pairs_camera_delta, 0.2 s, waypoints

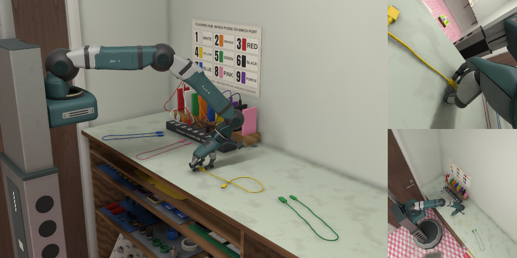R 29 160 1838, -13 85 51, -90 12 -42, 10, tips 17 29 106, 17 65 107, 6 43 74. Base. Camera 732, -1 -95 -32

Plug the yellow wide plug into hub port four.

position x=+0 y=+2 z=+1 grip=-6 thumb thumb_x=+0 thumb_y=+4 thumb_z=+1 index index_x=+0 index_y=-4 index_z=+1 middle middle_x=+0 middle_y=+0 middle_z=+0 | base forward=+0 left=+0 turn_left=+0.0
